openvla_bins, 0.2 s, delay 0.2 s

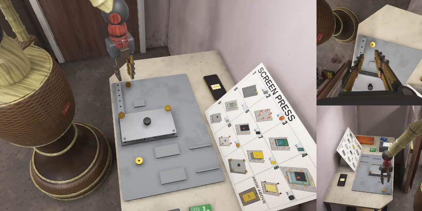R -137 -128 896, -2 58 81, 88 -37 29, 36. Base. Camera 779, 2 -58 -82

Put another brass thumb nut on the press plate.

128 134 144 129 91 75 70 128 128 128
